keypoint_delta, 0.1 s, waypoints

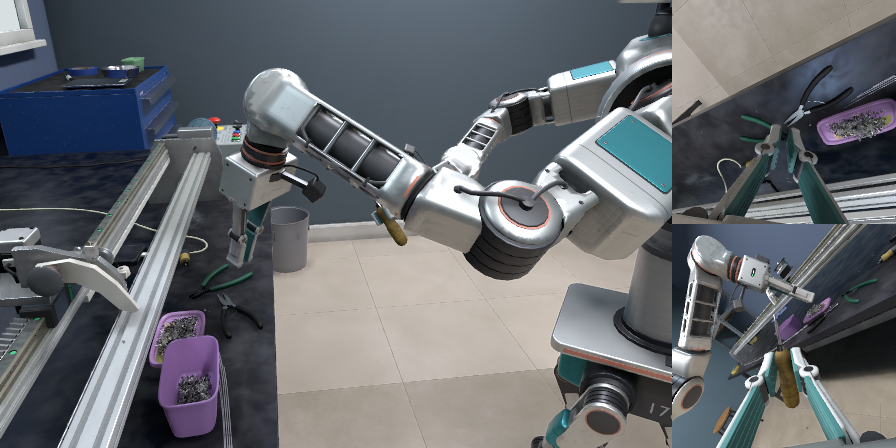R 86 360 896, -65 7 -76, -57 61 55, 20. L -158 374 769, -29 93 20, -54 2 -84, 10. Camera 468, -1 39 92, 100 2 0

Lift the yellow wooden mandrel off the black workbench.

R493495502501528504519495484 L450520494501501488497502490
